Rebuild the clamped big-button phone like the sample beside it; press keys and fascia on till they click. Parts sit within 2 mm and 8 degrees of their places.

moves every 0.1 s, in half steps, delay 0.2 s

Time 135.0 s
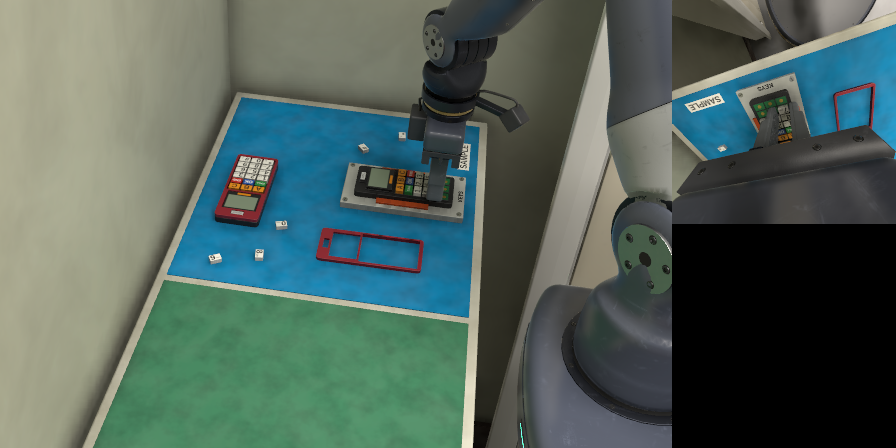C542 R542687477500600500483500401019e564556440

R501490503
R503490508
R504498518
R504512518
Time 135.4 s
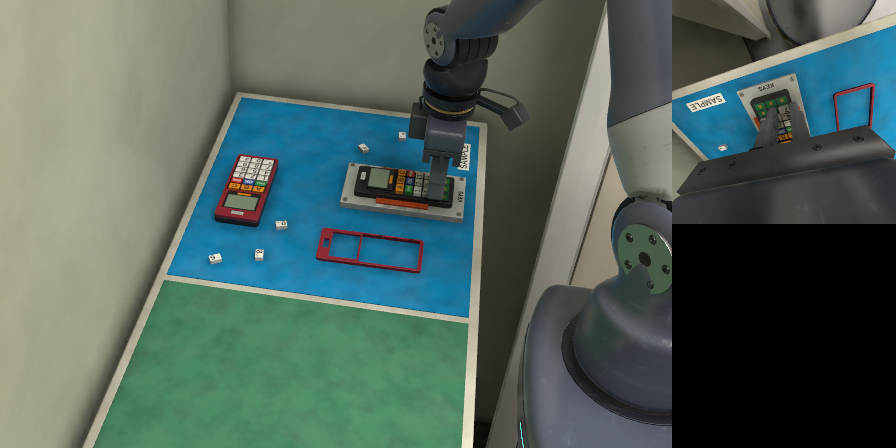C542 R542687477500600500484500401019e564555440

R502522510
R499520502
R499520502
hold
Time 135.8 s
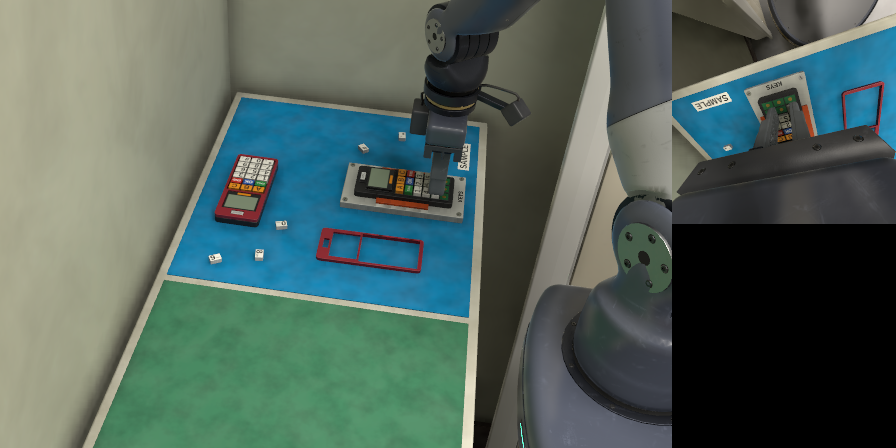C542 R543687480500600500484500401019e564556442

hold
hold
R499502502
R496486500501500498508
R475480487503498499500
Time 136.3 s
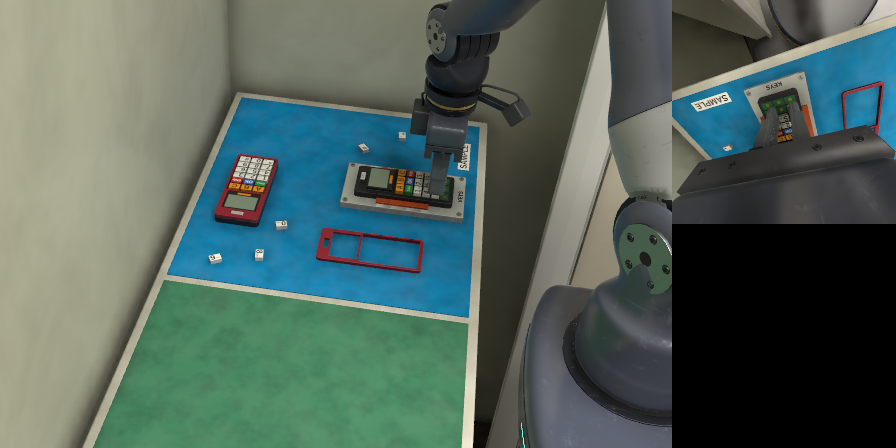C542 R543688480499600500484499401019e564557442

R447484471502496501500
R422492458500494500500
R405496449500494500500
R398500444500494500500
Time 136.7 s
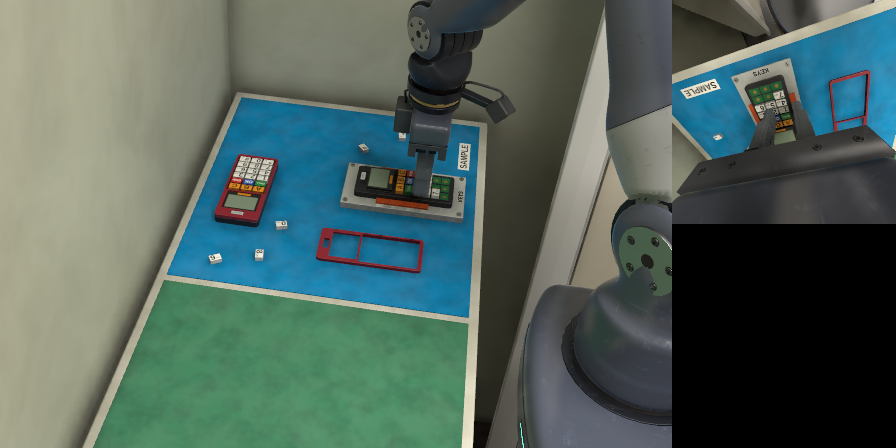C542 R535685476500600500486500401027e563555438

R400504445500492500500
R399506447499492502500
R399508447499492502500
R400512445499494502500
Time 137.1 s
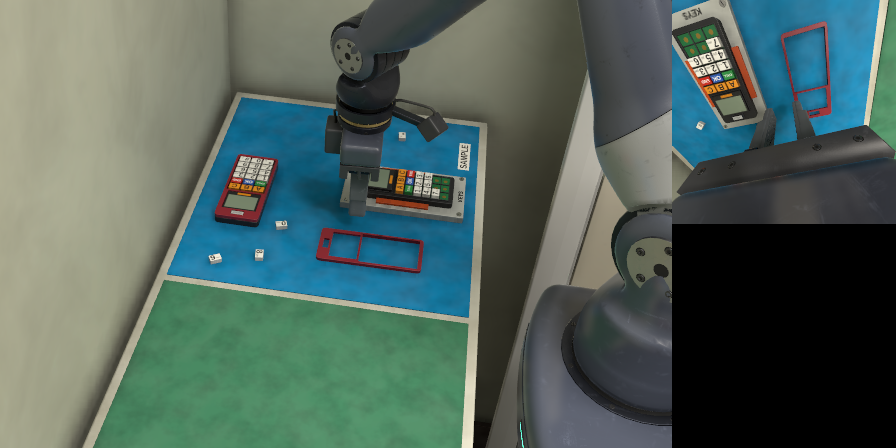C542 R514685465501600501491501400027e552557433

R402514446499494502500
R415516455499494502500
R435514465500494500500
R467508481
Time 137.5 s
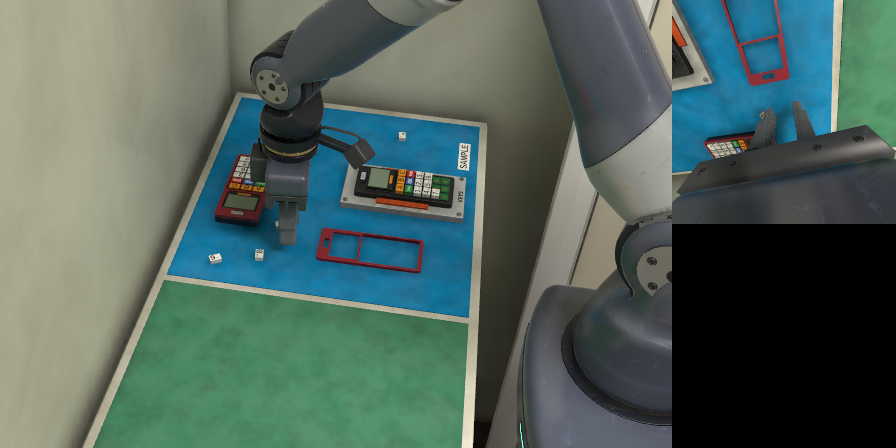C542 R493688453500600501496501400027e539562428

R489502495
hold
hold
hold
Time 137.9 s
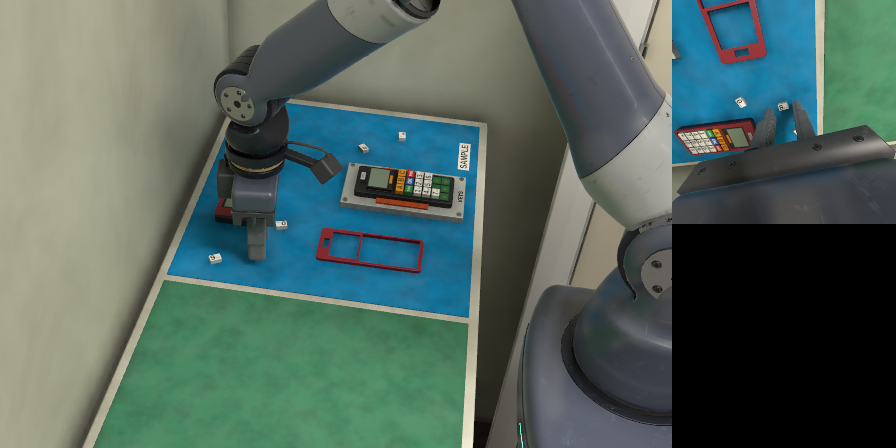C542 R486689450500600501498501400027e534565426

hold
R504498500
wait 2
R502500501
hold
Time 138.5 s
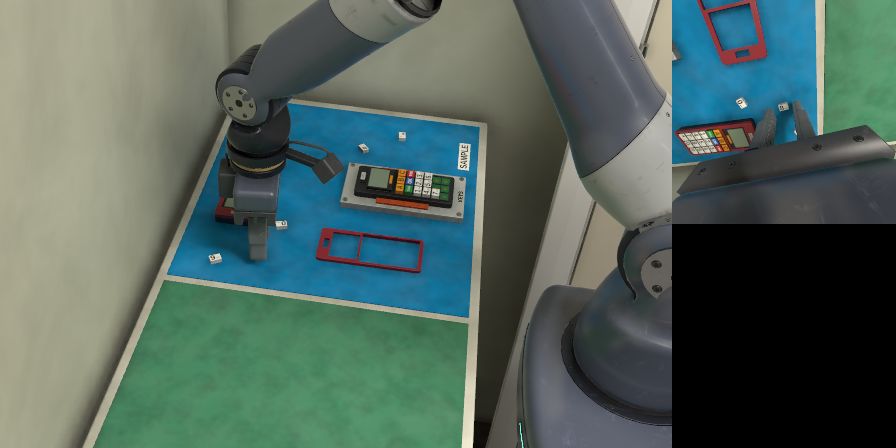C542 R486689450500600501498501400027e534565426

hold
R502510501
R501522503499500502493
R499518502
R500508500500500500488
hold
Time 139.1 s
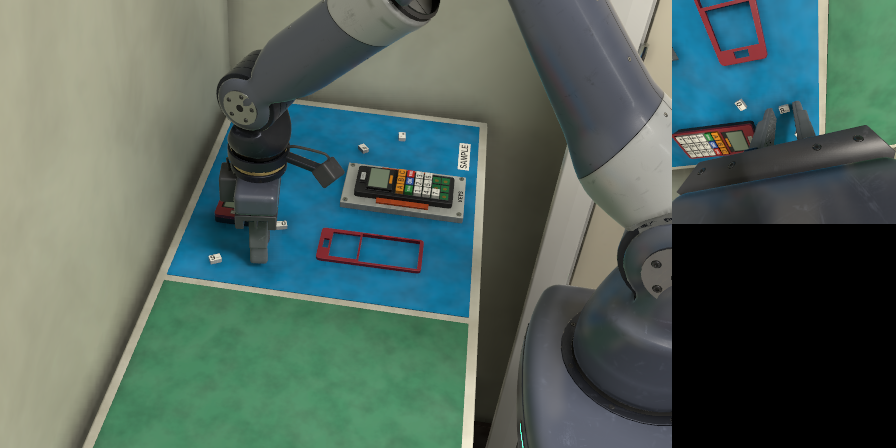C542 R486692450500600500498500400024e533566427

R503498499
R503490499
R504480502500504500497
R516478508500524500500
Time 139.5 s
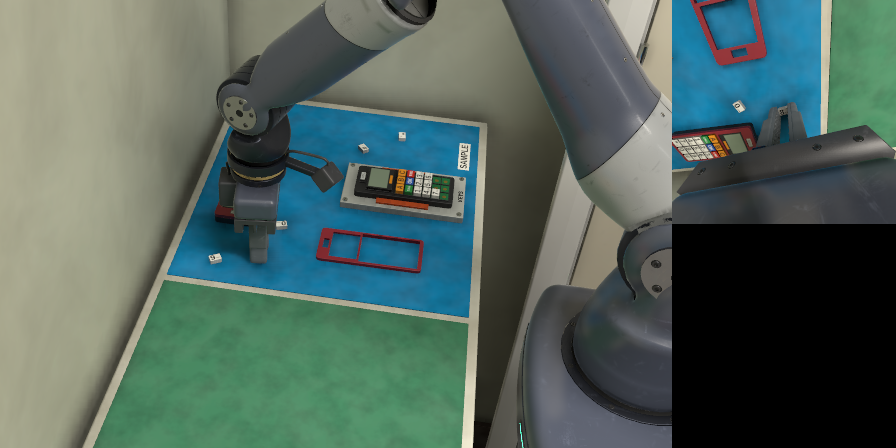C542 R486693450500600500498500400014e532567427

R530480515500548500500
R545482523499570502500
R554484530499586502500
R560486533498594499500
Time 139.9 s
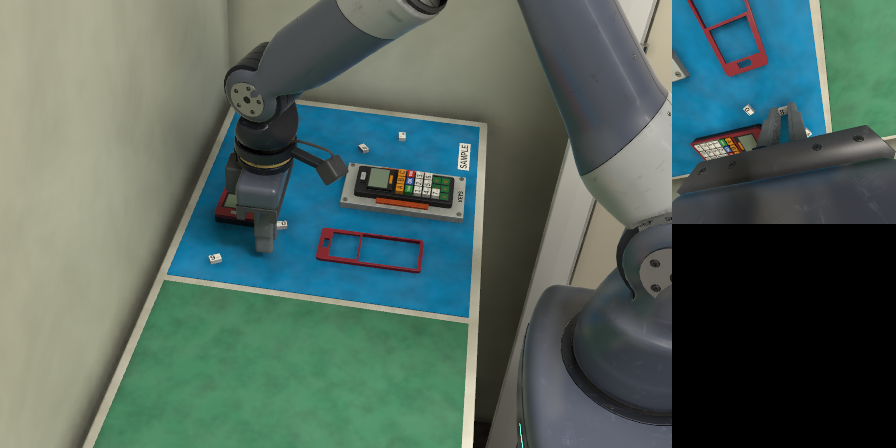C542 R489689452500600500480501402014e536564427

R561488531498596499500
R559490530500594500500
R559490530500596500500
R558492532500596500500
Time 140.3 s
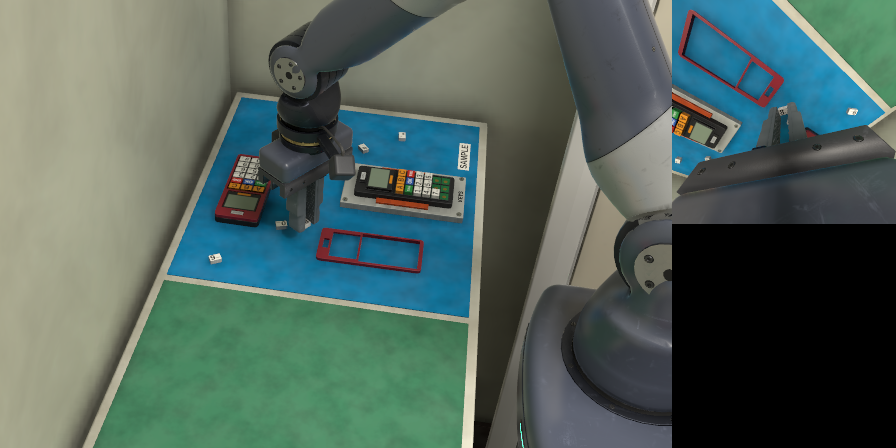C542 R501686458500600500423500436014e543560430

R556492531500594500500
R559494530500594500500
R559494530500594500500
R559496530500594500500
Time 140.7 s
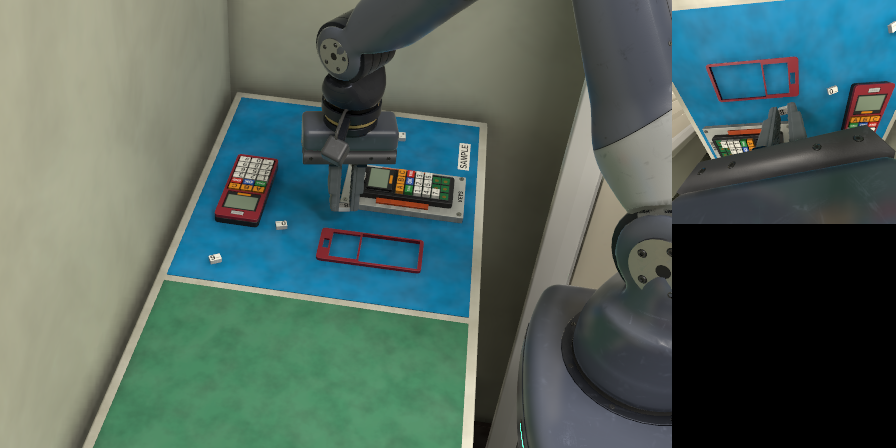C542 R514684465500600500400500502014e551557432

R556496531500594500500
R558498532501594498500
R558500532501594498500
R556502531500594500500
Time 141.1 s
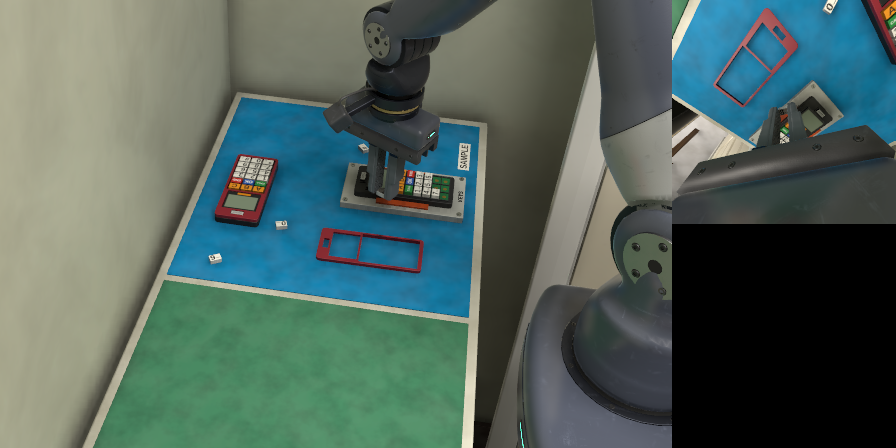C542 R526683472499600500426500567014e558555435

R555504528500590500500
R548506524500578500500
R537506519500560500500
R520504510500534500500
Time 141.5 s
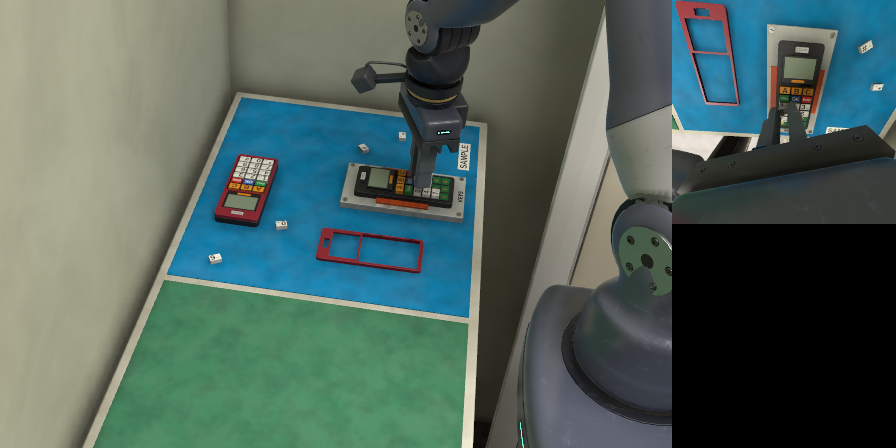C542 R537684478500600500479500598014e563555439

hold
R500500500
hold
hold
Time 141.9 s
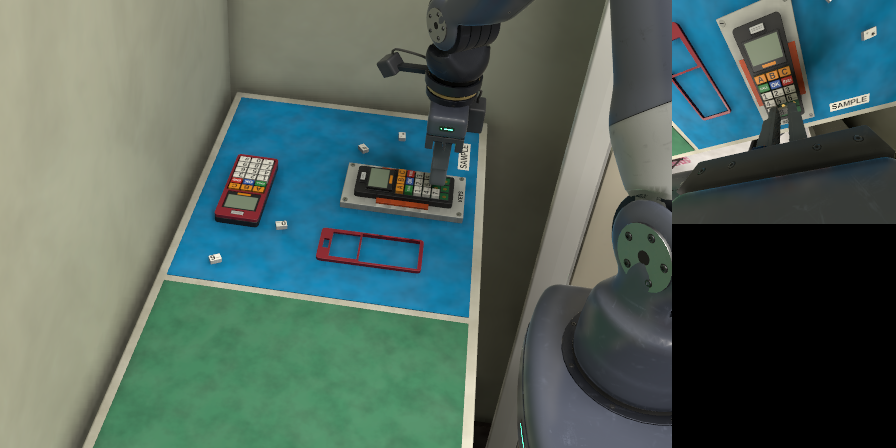C542 R543685481500600500516501599014e565555441

hold
hold
R499500497
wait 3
R500506500
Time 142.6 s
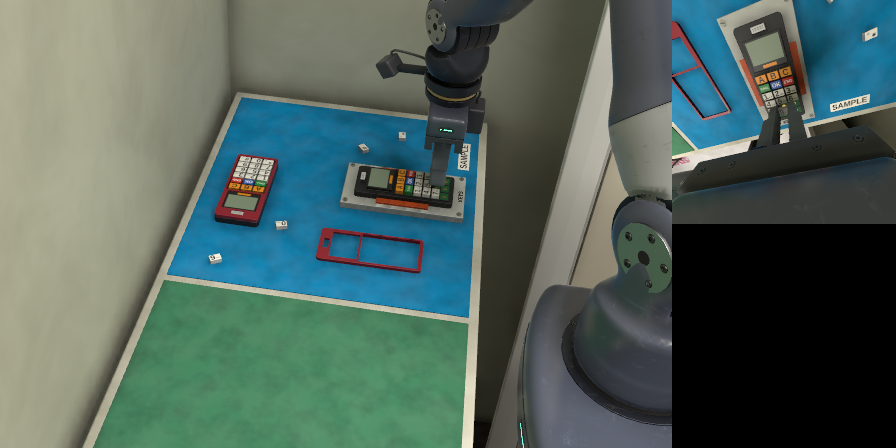C542 R543685481500600500515500599014e565555441

R501512498
R501512498
R501508498500500500505
hold
hold
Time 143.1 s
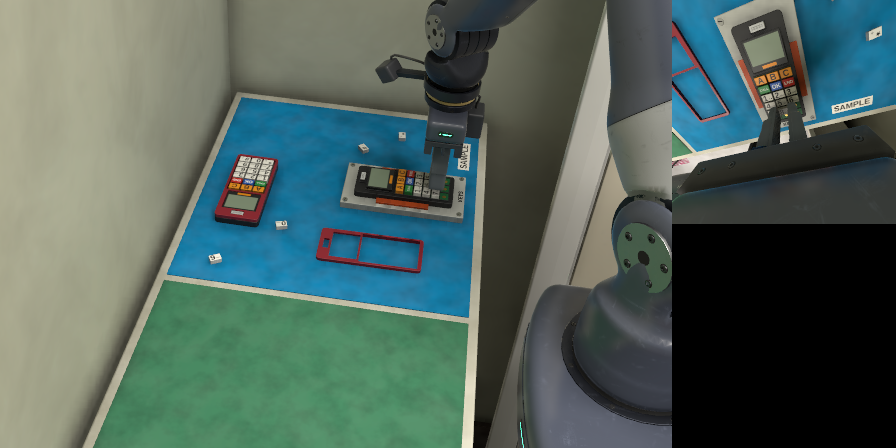C542 R543687481500600500515500599014e565556442

R500494500
R500488504
R502494514
R505504521
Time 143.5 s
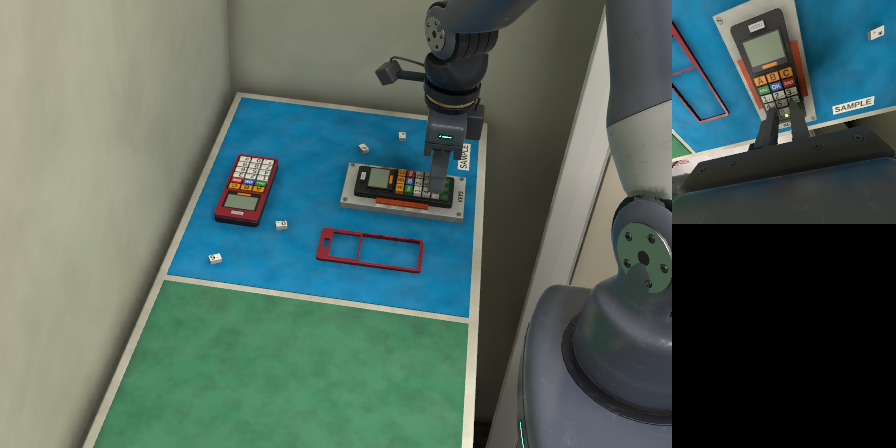C542 R543687481500600500515500599019e564556442

R503518515
R502522505
R500518500
R500518500
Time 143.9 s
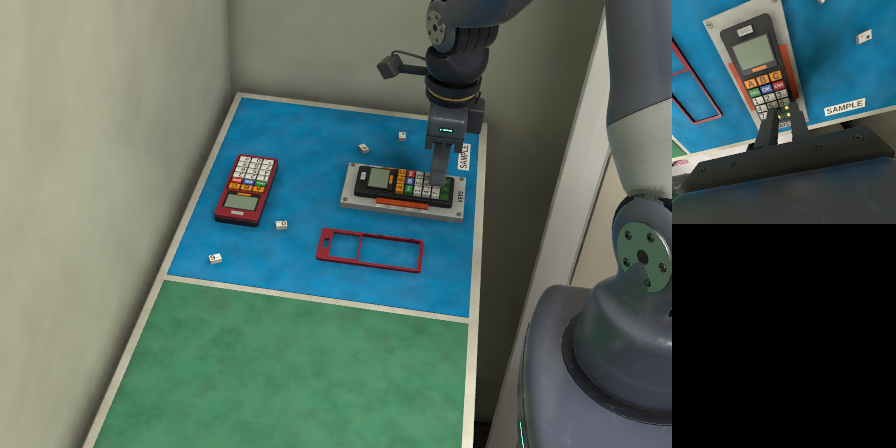C542 R543687484500600500515500599019e565558444

R500518500501500498500
hold
hold
hold
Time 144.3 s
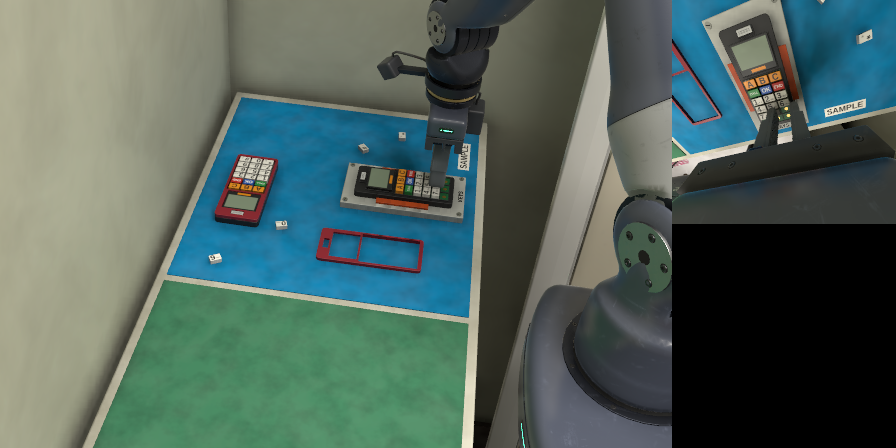C542 R543688484499600499516501599019e565558444

R500500500
R496484498501496498507
R473480486503478499500
R446484470502454501500
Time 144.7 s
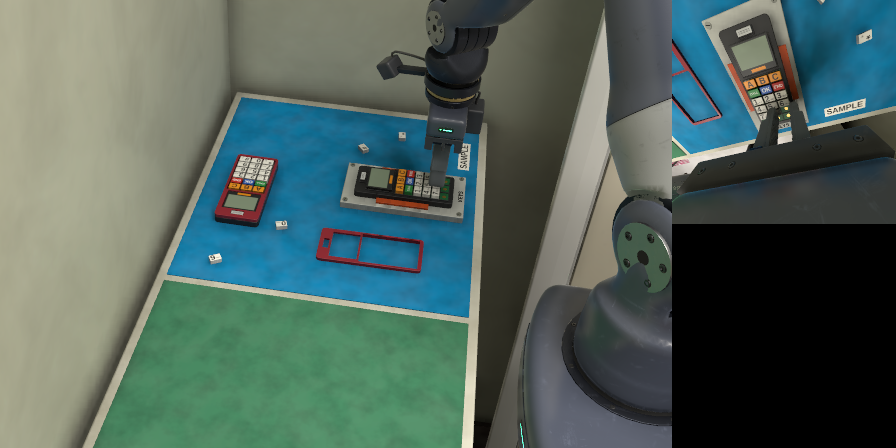C542 R543687484500600499516501599019e565558444

R419492457500432500500
R402496450500418500500
R396500445500412500500
R396502445500412500500
